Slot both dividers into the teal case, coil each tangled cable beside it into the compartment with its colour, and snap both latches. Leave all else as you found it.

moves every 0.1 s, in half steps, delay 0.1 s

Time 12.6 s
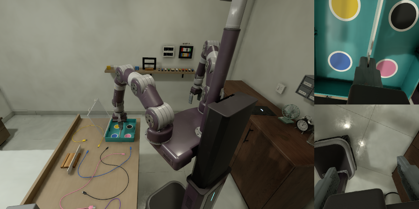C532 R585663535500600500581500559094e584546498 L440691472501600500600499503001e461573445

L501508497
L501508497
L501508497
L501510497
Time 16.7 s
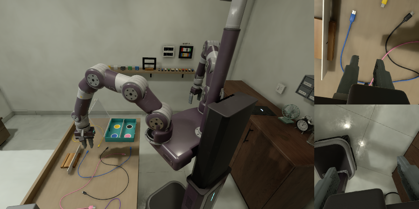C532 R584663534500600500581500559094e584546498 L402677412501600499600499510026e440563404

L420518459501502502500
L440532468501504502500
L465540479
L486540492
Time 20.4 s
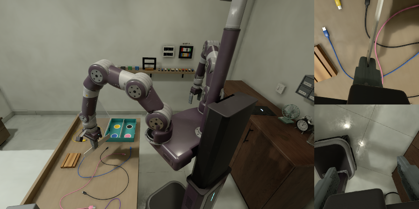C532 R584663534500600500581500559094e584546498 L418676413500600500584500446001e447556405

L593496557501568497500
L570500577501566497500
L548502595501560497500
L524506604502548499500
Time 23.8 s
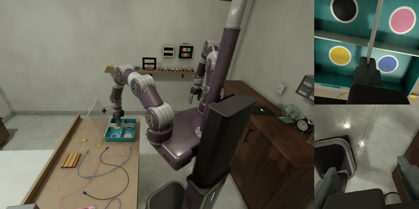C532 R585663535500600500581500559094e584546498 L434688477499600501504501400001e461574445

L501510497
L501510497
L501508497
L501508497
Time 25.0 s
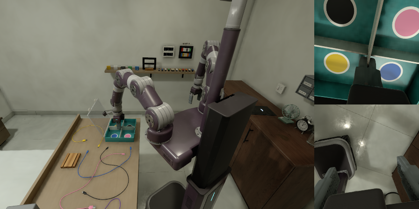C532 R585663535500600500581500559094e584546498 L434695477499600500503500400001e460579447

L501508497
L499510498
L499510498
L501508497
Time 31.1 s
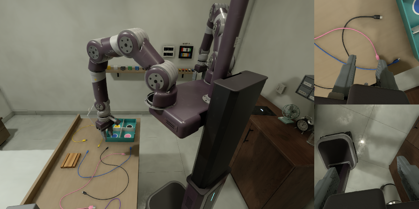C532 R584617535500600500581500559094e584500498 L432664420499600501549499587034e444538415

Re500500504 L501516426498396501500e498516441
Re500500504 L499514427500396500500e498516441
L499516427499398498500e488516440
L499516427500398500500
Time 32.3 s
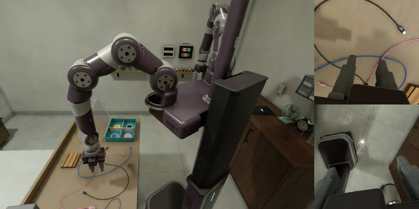C532 R584617534500600500581500559094e584500499 L431676370500600501407500464034e440550370

R502498499 L497514423498398501500
L498516425500398500500
L496518426500398500500
L497522428497404499500
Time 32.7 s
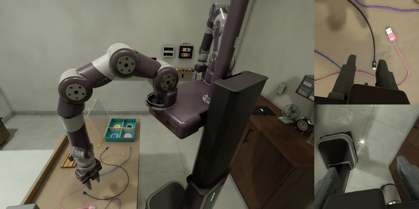C532 R584617534500600500581500559094e584500499 L431679355500600501451501413034e439553358

L498534448497434499500
L497546471500464500500
L495546484498480501500
L497538495
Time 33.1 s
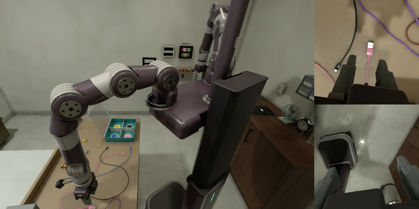C532 R584617534500600500581500559094e584500499 L431687344500600501503501400034e439560348

L497532499
L497526499500502500500
L499514498
hold
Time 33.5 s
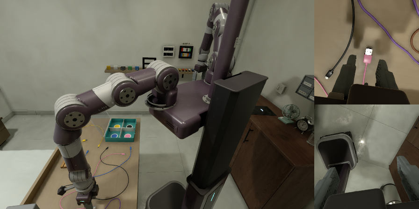C532 R584617534500600500581500559094e584500499 L431695343499600500507500400034e439568348

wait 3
L500498500500500500500
hold
L503498501
hold
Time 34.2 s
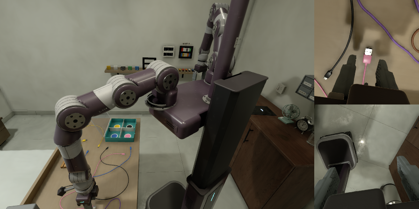C532 R584617534500600500581500559094e584500499 L431695343499600500507500400034e439569348

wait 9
Le506500503
hold
hold
Le506500503
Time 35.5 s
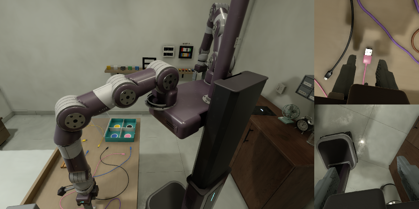C532 R584617534500600500581500559094e584500499 L431695343499600500506500400034e439569348

hold
hold
L502498499
Le506500503
Le506500503
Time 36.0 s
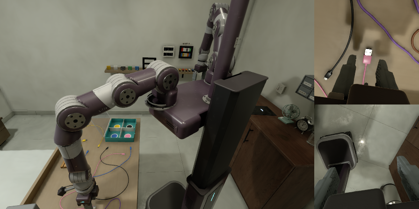C532 R584617534500600500581500559094e584500499 L431695343499600500506500400034e439569348

hold
Le506500503
Le506500503
Le506500503
Le506500503
Le506500503
Le506500503
Le506500503
Le506500503
Le506500503
Le506500503
Le506500503
Le507500505
Le507500505
Le521504513
Le522504515
Le525504515
Le529506518
Le532506519
Le535506521
Le539508523
Le543510526
L497508499e506512503
L494518497
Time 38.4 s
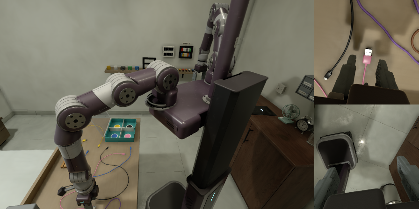C532 R584617534500600500581500559094e584500499 L431695343499600500507500400034e439569348

L494522497
Re501500502 L496524498e545538529
L499522498e548536530
Re500496507 L498514497e508518502
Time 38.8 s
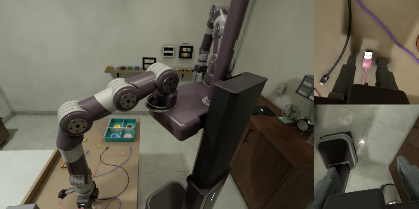C532 R584617534500600500581500559094e584500498 L430700343498600500506500400034e440574348

L500512500e533526525
L499504498e534516526
Le535510528
L502500499e535512528
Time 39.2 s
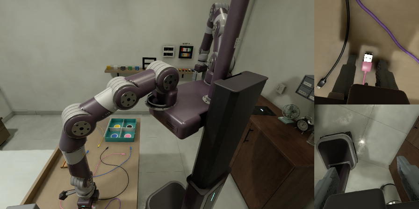C532 R584617534500600500581500559094e584499498 L430702342497600500506500400034e441576349

L502498499500500500500
hold
L501498502500500500466
hold
hold
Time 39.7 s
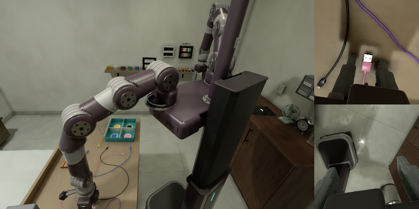C532 R584617534500600500581500559094e584500499 L430702342497600500506500400025e441576349

hold
hold
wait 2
L502488499502500503500
L503476501
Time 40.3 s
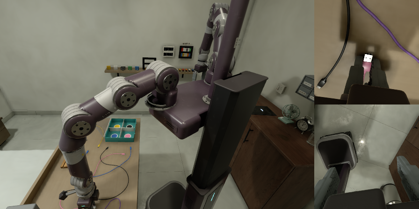C532 R584617534500600500581500559094e584500499 L430702342497600500506500400014e441576349

L504470502502498503500
L505472504503498501500
L501452513505492497500
L491420528511484496500
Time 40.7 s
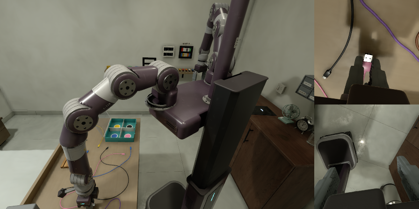C532 R584617534500600500581500559094e584500499 L430696343495600502508502400014e443571349

L486396540516474495500
L485388550519468493500
L485390553520468495500
L485388553519466496500
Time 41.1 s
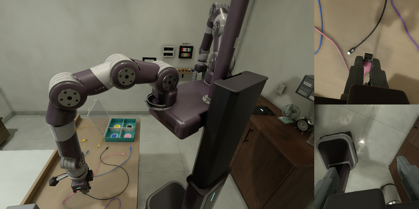C532 R584617534500600500581500559094e584500499 L425674351497599512528513405014e439551350

L485388553513466499500
L484390551510470501500
L484390551507472505500
L484388551504472507500
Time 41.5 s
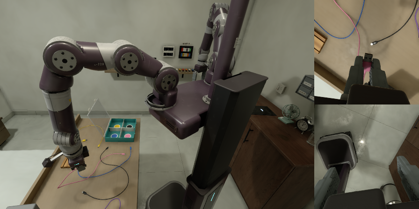C532 R584617534500600500581500559094e584500499 L420646363490598519552521417014e441523359

L483390550504472507500
L483390550503474510500
L481388551505474513500
L483390550507474517500
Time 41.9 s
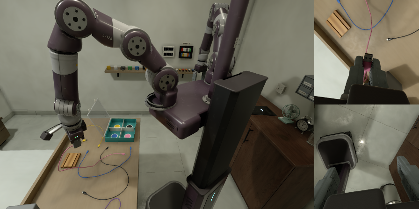C532 R584617534500600500581500559094e584500499 L416625373480596517564526428014e447506368

L480390549508474518500
L478390550511474519500
L477390548513476522500
L473388548514476524500
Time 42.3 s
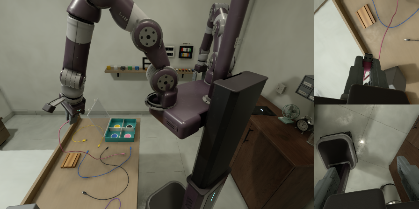C532 R584617534500600500581500559094e584500499 L411601384462591517572540444014e462489379

L473392548517476525500
L474390547521478525500
L484392540523478524500
L492398530525476523500
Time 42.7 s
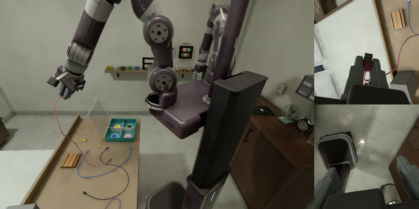C532 R585617534500600500581500559094e584500499 L405577394443580520571560463014e480479386

L499412519526474517500
L502426511529472513500
L500432504529472513500
L500434500530474512500
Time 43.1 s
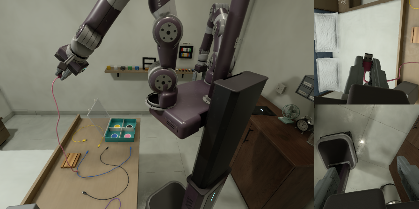C532 R585617534500600500581500559094e584500499 L405557398427565521566575495014e499474389

L502434499532474511500
L502434499532474511500
L506434522532482511500
L515432561532494511500
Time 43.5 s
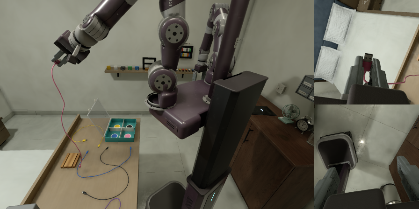C532 R585617534500600500581500559094e584500499 L405544399419555521558578522014e508474389

L525434594531506510500
L537436615528516509500
L548436622525524511500
L554436621522528510500
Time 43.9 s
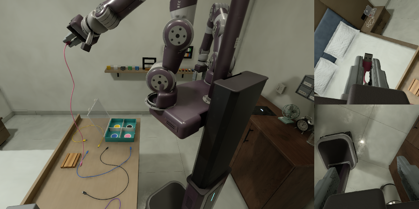C532 R585617535500600500581500559094e584500499 L411529421416542536554576537014e519475387

L562448614520530507500
L570464612516532504500
L577480608513534499500
L586494603510534494500
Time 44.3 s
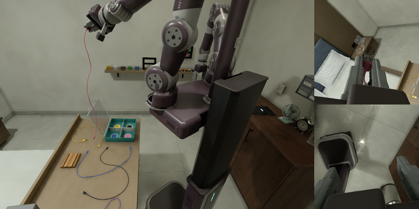C532 R585617534500600500581500559094e584500499 L425519445425532557558573536014e524476379

L592502594506534494500
L599506590504536495500
L607506584504538495500
L611506574502538496500
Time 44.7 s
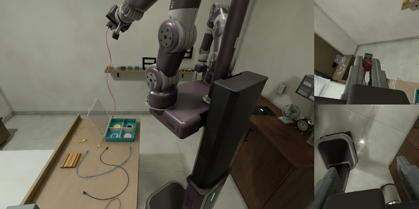C532 R585617535500600500581500559094e584500499 L448519468445531577570568522014e520476372

L604504562501534497500
L594504550501532497500
L567504531500522500500
L533504513500512500500
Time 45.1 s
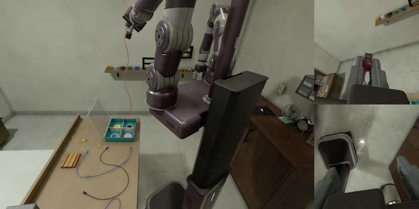C532 R585617535500600500581500559094e584500499 L466519478462531587574567508014e516476370

hold
hold
hold
hold
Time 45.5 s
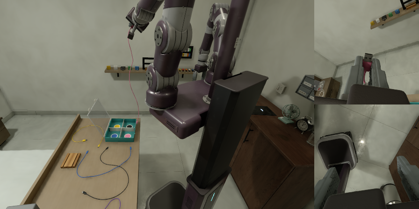C532 R585617535500600500581500559094e584500499 L467519479464531588574567506014e515476370

hold
hold
hold
hold
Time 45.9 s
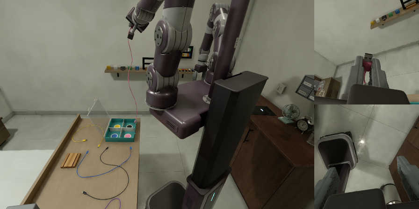C532 R585617535500600500581500559094e584500499 L467520479464531588574567506014e515476370

hold
hold
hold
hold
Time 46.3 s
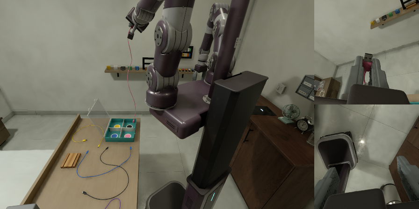C532 R585617535500600500581500559094e584500499 L467520479464531588574567506014e515476370

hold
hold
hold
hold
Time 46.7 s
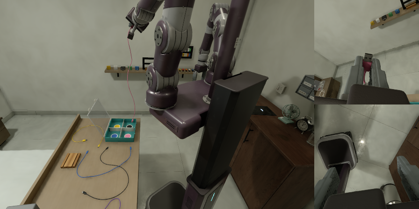C532 R585617535500600500581500559094e584500499 L467520479464531588574567506014e515476370

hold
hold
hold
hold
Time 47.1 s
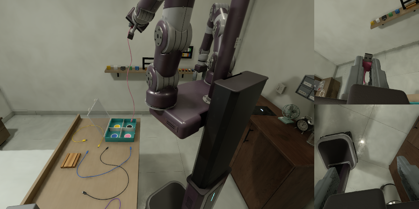C532 R585617535500600500581500559094e584500499 L467520479464531588574567506014e515476370

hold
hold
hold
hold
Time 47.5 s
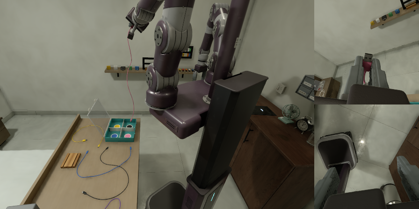C532 R585617535500600500581500559094e584500499 L467520479464531588574567506014e515476370

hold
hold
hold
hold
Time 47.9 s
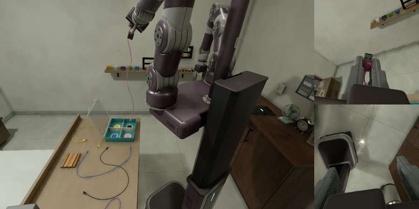C532 R585617535500600500581500559094e584500499 L467520479464531588574567506014e515476370

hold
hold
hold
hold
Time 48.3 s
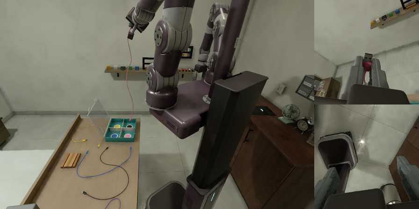C532 R585617535500600500581500559094e584500499 L467520479464531588574567506014e515476370

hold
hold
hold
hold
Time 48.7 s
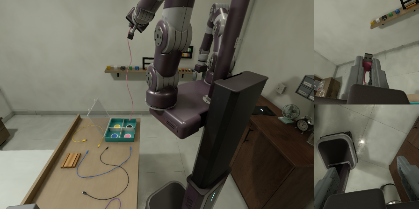C532 R585617535500600500581500559094e584500499 L467520479464531588574567506014e515476370

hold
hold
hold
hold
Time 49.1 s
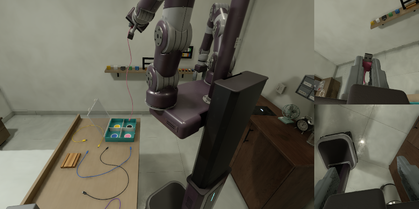C532 R585617535500600500581500559094e584500499 L467520479464531588574567506014e515476370

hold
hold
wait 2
L498500497
L499512494498498497500
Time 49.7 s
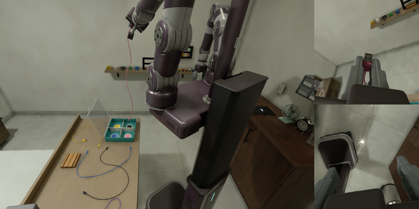C532 R585617535500600500581500559094e584500499 L467520479464531588574567506014e515476370

L498524489496496493500
L496528486495496491500
L496528486494496490500
L497528488494494490500
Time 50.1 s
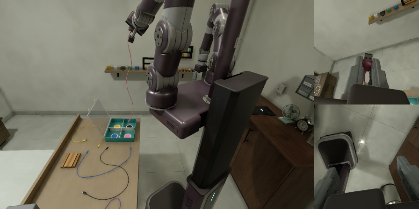C532 R585617535500600500581500559094e584500499 L467525477464536586577563506014e515476371

L496528489495494491500
L495528487495496491500
L495526487495496491500
L498514492
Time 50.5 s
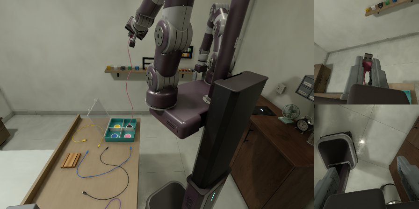C532 R585617535500600500581500559094e584500499 L466532475464542583582557507014e515475372

L500504496
L500500496499500498500
hold
hold
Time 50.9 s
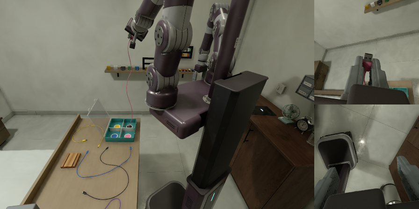C532 R585617534500600500581500559094e584500499 L466533475464544582583556507014e515475372

L499498498
hold
hold
hold
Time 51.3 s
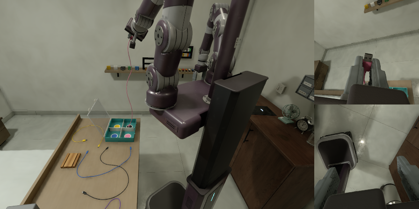C532 R585617535500600500581500559094e584500499 L466533475464544582583556507014e515475372

hold
hold
hold
hold
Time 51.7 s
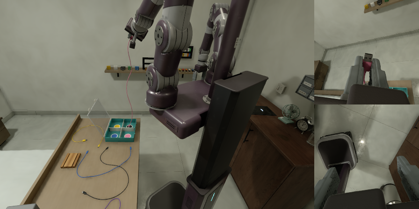C532 R585617534500600500581500559094e584500499 L466533475464544582583556507014e515475372

hold
hold
L509518516495504496500
L517540529489508493500
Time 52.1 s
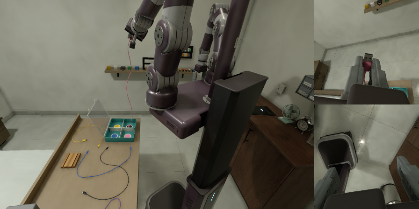C532 R585617534500600500581500559094e584500499 L467534476465545582583555505014e513475374

L514564520482506489500
L511582498477502488500
L503582466475500494500
L495578440476502502500
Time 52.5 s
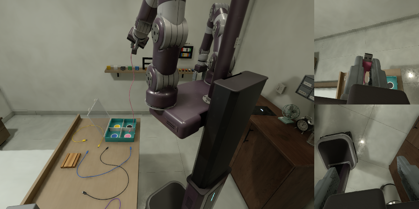C532 R585617535500600500581500559094e584500499 L469551477471560574587549494014e509474383

L482576441474504506500
L473582453469506506500
L474590464465514507500e467506559
L482592469461522509500e462510562
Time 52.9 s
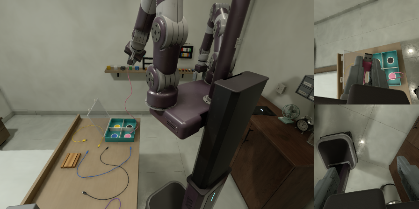C532 R585617534500600500581500559094e584500499 L465567467472572563584550481014e506474389

L487592470462530511500e455514566
L490590471464536510500e450520569
L478586483467538510500
L464580498471538510500
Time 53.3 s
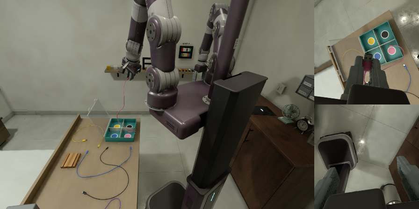C532 R585617535500600500581500559094e584500498 L462588461480587546572545447014e496477404

L454574513476544514500
L453570527481554518500
L466566534482570520500
L486566536483586522500
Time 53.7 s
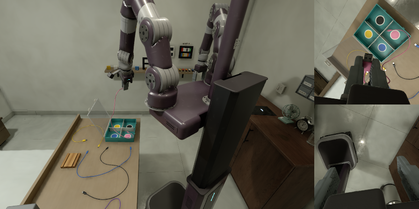C532 R584617535500600500581500559094e584500498 L453605466486592535541538417014e481487421

L512560537485592522500
L534554538487596521500
L545548538491596519500
L549544536492596518500
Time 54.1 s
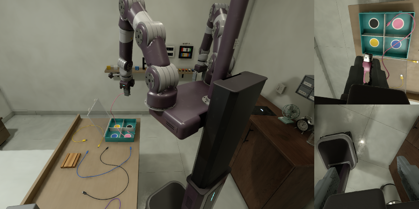C532 R585617535500600500581500559094e584500498 L457619474495595530470527409014e474499434

L549542532493598520500
L542538529495596519500
L538536522497598518500
L532532511497598518500
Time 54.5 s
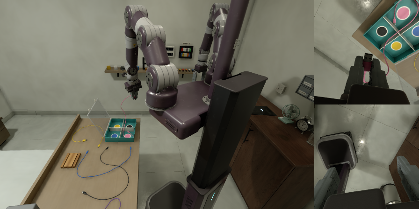C532 R585617535500600500581500559094e584500498 L466629481501597525413514453014e477508444

L526530501497602518500
L519526493497598515500
L515524482497598515500
L509524472495600515500
